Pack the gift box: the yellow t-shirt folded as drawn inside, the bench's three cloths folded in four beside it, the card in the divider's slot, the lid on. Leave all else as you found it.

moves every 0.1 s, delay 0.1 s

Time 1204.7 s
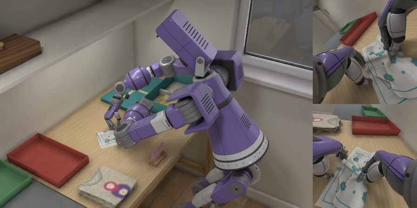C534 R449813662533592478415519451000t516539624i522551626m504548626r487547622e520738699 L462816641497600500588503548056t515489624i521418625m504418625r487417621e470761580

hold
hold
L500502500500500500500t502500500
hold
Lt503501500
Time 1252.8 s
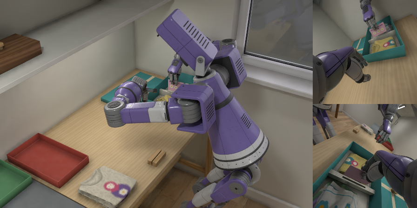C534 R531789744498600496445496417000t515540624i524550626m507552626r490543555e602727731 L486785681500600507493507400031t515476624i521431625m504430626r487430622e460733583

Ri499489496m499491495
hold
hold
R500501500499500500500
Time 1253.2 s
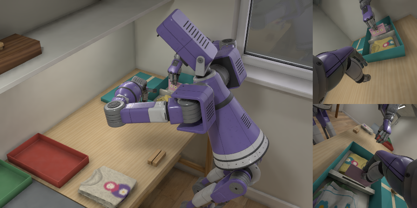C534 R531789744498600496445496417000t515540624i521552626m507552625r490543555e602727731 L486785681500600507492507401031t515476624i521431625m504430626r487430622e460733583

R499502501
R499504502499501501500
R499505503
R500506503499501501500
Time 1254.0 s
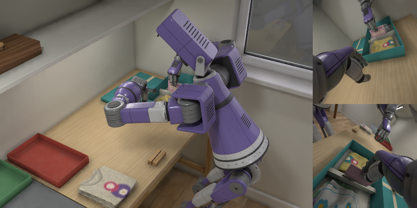C534 R530793745497600494444493417000t516540624i522552626m508552625r490543555e600728731 L486785681500600507492507401031t515476624i521431625m504430626r487430622e460733583

Rt502521491
hold
hold
R501500500500499501500
R502499500500498501500
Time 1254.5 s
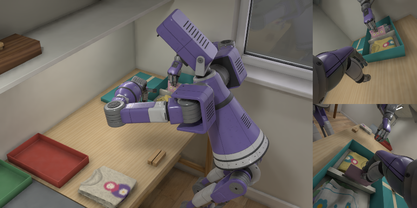C534 R530793745496600494444493417000t516540624i522552626m508552625r490543555e600728731 L486785681500600507492507401031t515476624i521431625m504430626r487430622e460733583

R502499500500496502500
R502498500500495503500
R501499500500496503500
R501499500500497502500
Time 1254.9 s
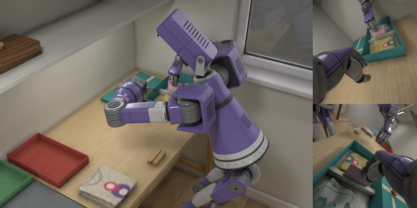C534 R531792745493600493449491414000t516540624i522552626m508552625r490543555e600728731 L486785681500600507492507401031t515476624i521431625m504430626r487430622e460733583

hold
hold
hold
R501500500500499500500t501521491i499489495
R501500500500498500500
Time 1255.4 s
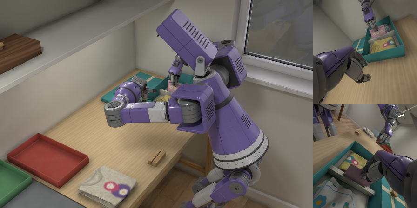C534 R531792745492599493451490413000t516540624i522552626m508552625r490543555e600729731 L486785681500600507492507401031t515476624i521431625m504430626r487430622e460733583

R501501500500498500500
R500502500i497491496m498489494
R500503500
R500504500
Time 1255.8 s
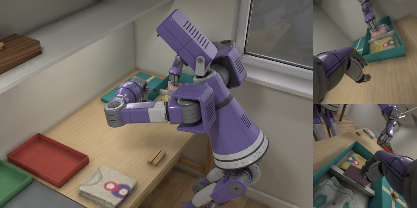C534 R531793745492599493453490412000t516540624i524551626m508552626r490543555e600729731 L486785681500600507492507401031t515476624i521431625m504430626r487430622e460733583

R500504500500500499500
R500504500
R499504500499500498500
R499504500499500498500
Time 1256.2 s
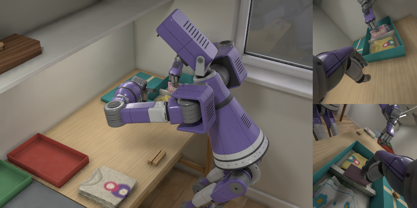C534 R531794745493599493453490412000t516540624i524551626m509552625r490543555e599729731 L486784681500600507492507401031t515476624i521431625m504430626r487430622e460733583

R499505501499500498500
R499506502499500498500
R499507502499500497500
R500508501499500497500m496488493
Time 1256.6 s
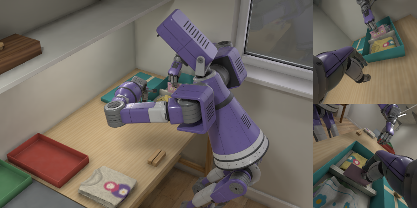C534 R530794746495599491453490413000t516541624i524552626m509552625r490543555e597730731 L486784681500600507492507401031t515476624i521431625m504430626r487430622e460733583

R500506501
R500502500499500499500
R500501500m503491496
hold
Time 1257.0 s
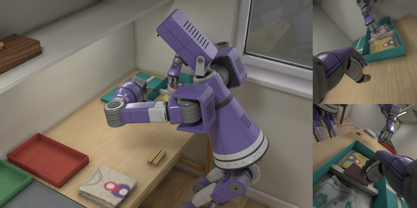C534 R530796746498599490452490413000t514541624i524552626m501552625r490543555e595732731 L487785681500600507492507401031t515476624i521431625m504430626r487430622e460733583

hold
Rt501519492m500489494
hold
R500500500
R499499500
R498499501
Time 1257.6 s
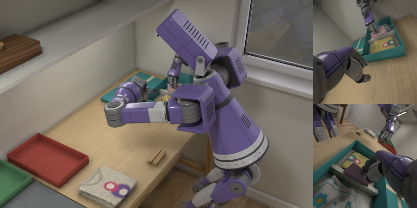C534 R530796746498599490452490413000t515541624i524552626m505552626r490543555e595732731 L486785681500600507492507401031t515476624i521431625m504430626r487430622e460733583

R498499502
R497499502
R497500501
R497500501501500501500
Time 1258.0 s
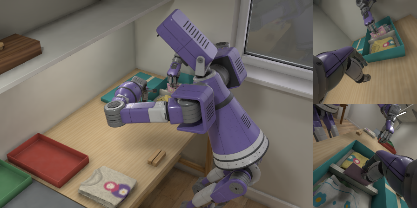C534 R530796746498599490452490413000t515541624i524552626m505552626r490543555e594732732 L486785681500600507492507401031t515476624i521431625m504430626r487430622e460733583

R499500500501500502500
R500500500501500503500
R501501499502500504500
R501502499502501504500
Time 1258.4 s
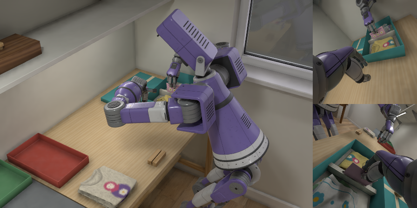C534 R529796747496599491453490413000t515541624i524552626m505552626r490543555e594732732 L486785681500600507492507401031t515476624i521431625m504430626r487430622e460733583

R502502499502501504500
R503503499502500504500
R503503499502500505500
R503503498502500505500
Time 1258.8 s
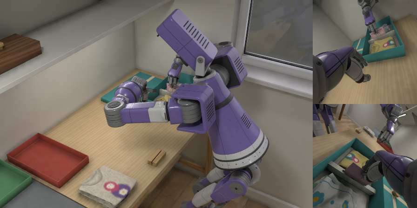C534 R529797746490599494452490413000t515541624i524552626m505552626r490543555e598731731 L486785681500600507492507401031t515476624i521431625m504430626r487430622e460733583

R503503498501501504500
R502503499501500503500
R502502499501500502500
hold
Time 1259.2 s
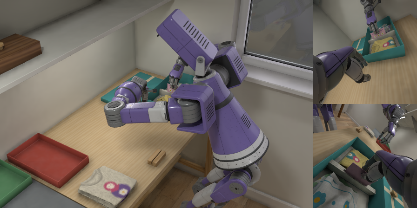C534 R530798746484599496453489413000t515541624i524552626m505552626r490543555e601730730 L486785681500600507492507401031t515476624i521431625m504430626r487430622e460733583

R501500499
hold
Rt500519492
hold
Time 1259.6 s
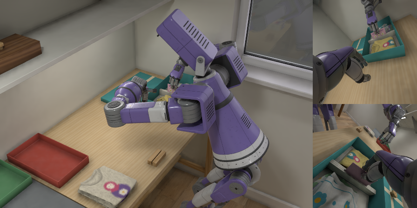C534 R531798745483599497453489413000t515541624i524552626m505552626r490543555e602730730 L486785681500600507492507401031t515476624i521431625m504430626r487430622e460733583

R500501500
R501502500
R501503500
R501504499
R501505499
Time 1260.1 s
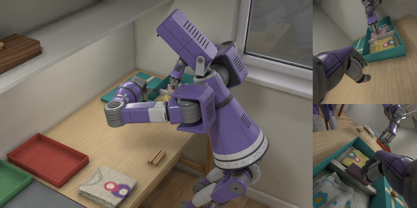C534 R531799745483599497453489412000t515541624i524552626m505552626r490543555e602730730 L486785681500600507492507401031t515476624i521431625m504430626r487430622e460733583

R500505500
R500505500
R500504500
R500504500
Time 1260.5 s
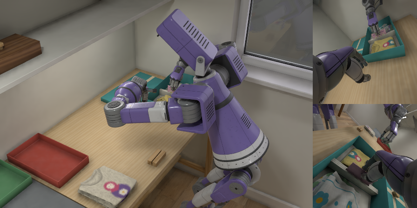C534 R531801745483599497453489413000t515541624i524552626m505552626r490543555e602731730 L486785681500600507492507401031t515476624i521431625m504430626r487430622e460733583

R500504500
R500504500
R500503500
hold
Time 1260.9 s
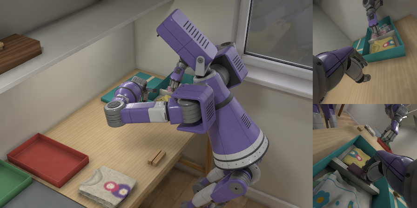C534 R531803745483599497453489413000t515541624i524552626m505552626r490543555e602731730 L486785681500600507492507401031t515476624i521431625m504430626r487430622e460733583

hold
Rt499519492m501489493
hold
Rt499514494i498492497m500491495
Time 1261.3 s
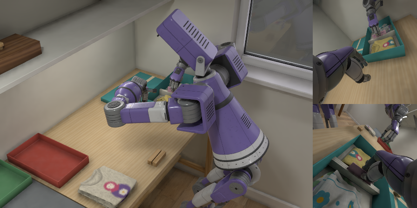C534 R531803745483599497453489413000t515541624i524552626m506552626r490543555e601731730 L486785681500600507492507401031t515476624i521431625m504430626r487430622e460733583

Rt499505498i500497499m497497499
Rt500499500i500501500m497500501
Rt500499500i500502500m499501500
Rt500499500i500502500m499502500
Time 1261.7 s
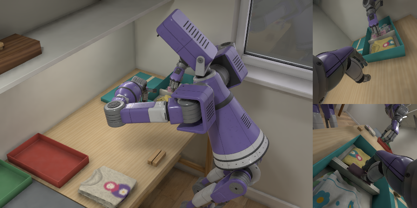C534 R531803745483599497453489413000t514539624i524553626m505553626r490543555e601731730 L486785681500600507492507401031t515476624i521431625m504430626r487430622e460733583

Rt500499500i500502500m499503500
Rt500495500i499507500m499507500r500499502
Rt501490500i499511499m500511499r500499505
Rt501492500m501509499r500499506
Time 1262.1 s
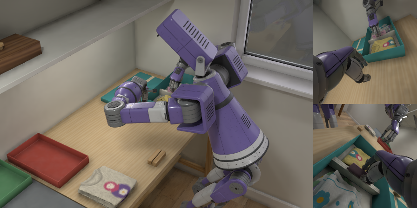C534 R531803745483599497453489413008t514536624i524558626m504558626r490543556e601731730 L486785681500600507492507401031t515476624i521431625m504430626r487430622e460733583

Rm502505500r500499505
Rt500498500r500499505
Rr500499504
Rr500499503
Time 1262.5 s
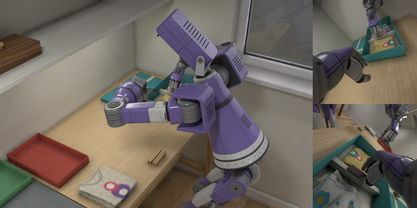C534 R531803745483599497453489413022t515529624i523566625m506566626r490541564e601731730 L486785681500600507492507401031t515476624i521431625m504430626r487430622e460733583

hold
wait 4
R500493500t500493501i501506501m500506500
R500485500t500488501i501512501m500512500
R500479501t500484500i500515500m500516500
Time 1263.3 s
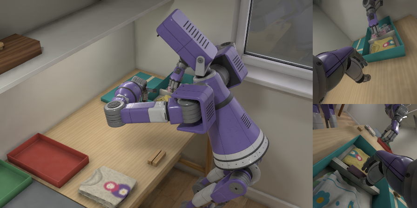C534 R531802745483599497453489413025t515527624i523567625m506567626r490540566e602731730 L486785681500600507492507401031t515476624i521431625m504430626r487430622e460733583

R500476501500501500500
R500477500499505498500
R499479500499510497500i500502500
R497483500499514497500
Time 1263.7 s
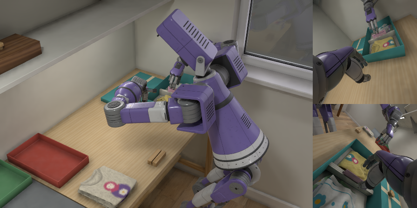C534 R531793745484599497450489414055t515512624i523582625m506582626r490540566e605728730 L486785681500600507492507401031t515476624i521431625m504430626r487430622e460733583

R497485500499516496500
R497487501499516496500
R496488502499516496500
R495489502499516496500
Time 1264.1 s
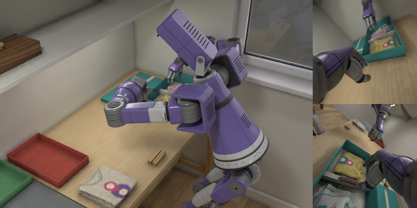C534 R530786746489599499432492427056t515511624i523582625m506583626r490540566e609724729 L486785681500600507492507401031t515476624i521431625m504430626r487430622e460733583

R495490502500517496500
R495491502500517498500
R494491502499517499500
R493492503499517499500
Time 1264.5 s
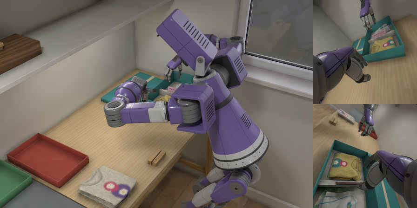C534 R528782746494600500416495445056t515511624i524582625m506583626r490540566e612722728 L486785681500600507492507401031t515476624i521431625m504430626r487430622e460733583

R492492503499516499500
R491493504500516499500
R491494504500516499500
R491495504500516499500
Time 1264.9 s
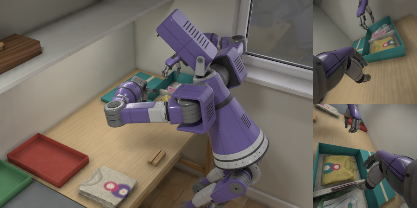C534 R525779748496600500406496467056t515511624i524582625m506583626r490540566e614720727 L486785681500600507492507401031t515476624i521431625m504430626r487430622e460733583

R491496504499514499500
R492497503499511499500
R494498502500507499500
R497499501500504500500
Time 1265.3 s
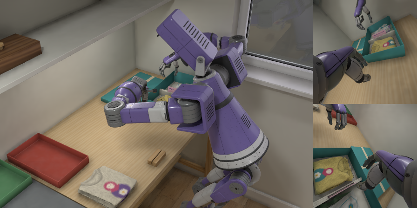C534 R521777749498600499401498487056t515511624i524582625m506583626r490540566e613720727 L486785681500600507492507401031t515476624i521431625m504430626r487430622e460733583

hold
hold
hold
hold
R492501502500501500500
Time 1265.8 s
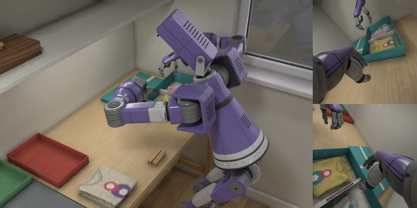C534 R521777750498600499401498490056t515511624i524582625m506583626r490540566e613720727 L486785681500600507492507401031t515476624i521431625m504430626r487430622e460733583

R483501505500502500500
R473502507500503500500
R468502508501504500500
R463504509501504500500
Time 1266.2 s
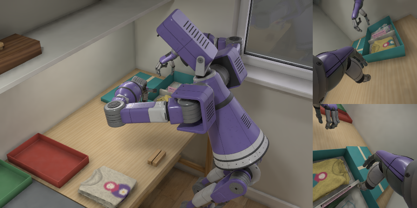C534 R515778751498600499400498493056t515511624i524582625m506583626r490540566e608723729 L486785681500600507492507401031t515476624i521431625m504430626r487430622e460733583

R463505510500505500500
R463506510500505500500
R464507510501505500500
R464510510501504500500
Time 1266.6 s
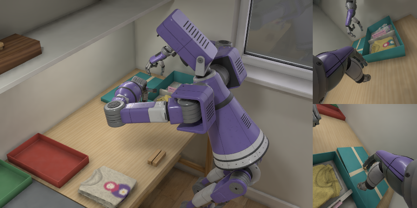C534 R499779755498600499400498499056t515511624i524582625m506583626r490540566e593730732 L486785681500600507492507401031t515476624i521431625m504430626r487430622e460733583

R465512510501504500500
R467516510501504500500e464507498
R468519510501504501500
R471520509501504501500
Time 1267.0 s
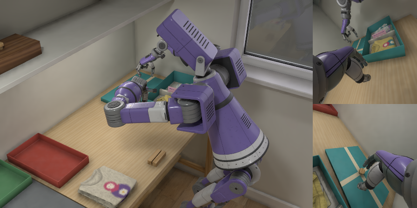C534 R485785759499600500400499505056t515511624i524582625m506583626r490540566e577735732 L486785681500600507492507401031t515476624i521431625m504430626r487430622e460733583

R475520508500503500500
R480517507501503500500
R486513505
R493507502
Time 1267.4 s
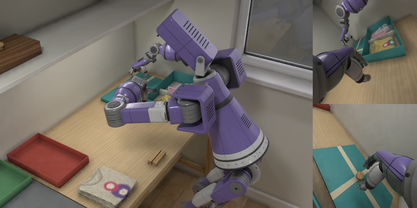C534 R475792762499600499400499509056t515511624i524582625m506583626r490540566e564738729 L486785681500600507492507401031t515476624i521431625m504430626r487430622e460733583

hold
R500500501
hold
hold
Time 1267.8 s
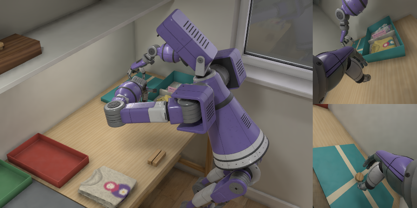C534 R472794763499600500401498511056t515511624i524582625m506583626r490540566e561739728 L486785681500600507492507401031t515476624i521431625m504430626r487430622e460733583

hold
R499504501t500502500i500499500m500499500
R498508502t500507500i500497500m500496499
R496513503t500503500i500498500m500497500
R496516504t500504500i500498500m500498500
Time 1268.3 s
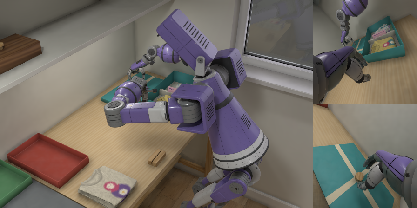C534 R472795764498600500401498511055t515512624i523582625m506582626r490540566e560740727 L487785681500600507492507401031t515476624i521431625m504430626r487430622e460733583

R497518504t500499500
R498519503
R499519501
R499518500
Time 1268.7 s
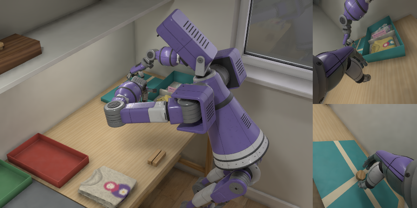C534 R470803765498600500401498511049t515515624i523580625m506579625r490540566e556743725 L486785681500600507492507401031t515476624i521431625m504430626r487430622e460733583

R499514501
R500510500
R500505500
hold
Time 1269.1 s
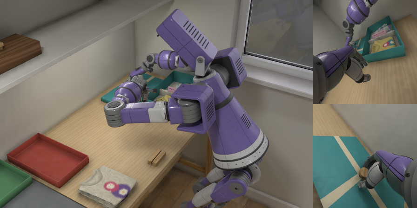C534 R470809765499600500401498511050t515515624i523579625m506579625r490540566e553745723 L486785681500600507492507401031t515476624i521431625m504430626r487430622e460733583

hold
hold
Rt500505500i500495500m500495500
hold
Ri500495500m500495500
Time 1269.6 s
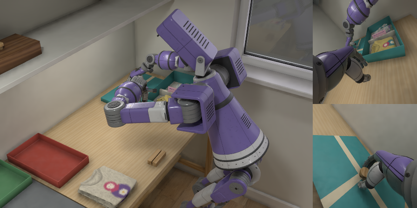C534 R470809765498600501401498511048t515516624i523578625m506578625r490540566e553746723 L486785681500600507492507401031t515476624i521431625m504430626r487430622e460733583

Rt500504500i500495500m500495500
Rt500504500i500495500m500495500
Rt500504500i500495500m500495500
Rt500504500i500499500m500495500
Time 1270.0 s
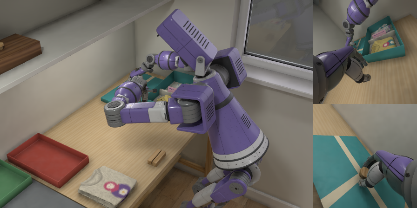C534 R470809765498600501401498511035t515521624i524572626m506571625r490540566e553746723 L486785681500600507492507401031t515476624i521431625m504430626r487430622e460733583

Rt500504500i500501500m500494500
Rt500504500m500499500
Rt500504500
Rt500505499i500496499m500495498
Rt501517495i499490498m499488496r500500498
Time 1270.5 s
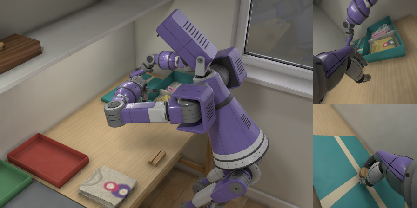C534 R470809765498600501401498511029t515526625i524571626m506568626r490540566e553746723 L486785681500600507492507401031t515476624i521431625m504430626r487430622e460733583

Rt503528490i498485496m499483493r500500497
Rt503530488i498485496m499483493
Ri498485496r500500497
Rr500500497
